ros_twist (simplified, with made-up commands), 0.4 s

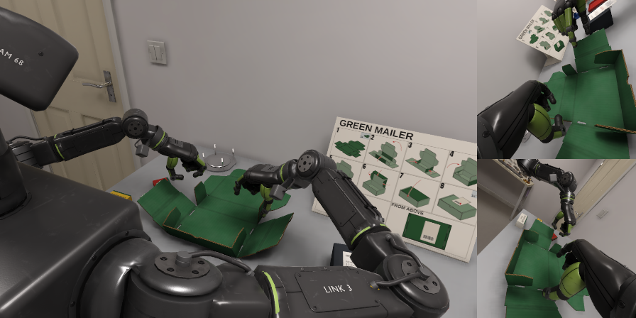R 497 -92 971, 6 31 -95, 23 92 31, 50, tips 15 3 124, 15 91 125, 6 44 74, -10 40 66, -22 39 59. L 540 125 952, 11 -4 -99, -58 81 -10, 14, tips 18 -27 106, 18 -67 107, 6 -44 74, -10 -41 65, -21 -39 59. Base. Camera -121 -380 1488, 77 40 -50, 45 -89 -1

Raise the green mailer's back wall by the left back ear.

right_twist: {linear: {x: 0.011, y: 0.109, z: -0.042}, angular: {x: -0.40, y: 0.09, z: -0.09}}
right_gripper: {position: 0.050}
right_thumb: {thumb_x: 0.000, thumb_y: 0.000, thumb_z: 0.000}
right_index: {index_x: 0.000, index_y: 0.000, index_z: 0.000}
right_middle: {middle_x: 0.000, middle_y: 0.000, middle_z: 0.000}
right_ring: {ring_x: 0.000, ring_y: 0.000, ring_z: 0.000}
right_little: {little_x: 0.000, little_y: 0.000, little_z: 0.000}
left_twist: {linear: {x: 0.170, y: 0.025, z: -0.054}, angular: {x: 0.28, y: -0.02, z: -0.90}}
left_gripper: {position: 0.014}
left_thumb: {thumb_x: 0.000, thumb_y: 0.000, thumb_z: 0.000}
left_index: {index_x: 0.000, index_y: 0.000, index_z: 0.000}
left_middle: {middle_x: 0.000, middle_y: 0.000, middle_z: 0.000}
left_ring: {ring_x: 0.000, ring_y: 0.000, ring_z: 0.000}
left_little: {little_x: 0.000, little_y: 0.000, little_z: 0.000}
cmd_vel: {linear: {x: 0.000, y: 0.000}, angular: {z: 0.000}}
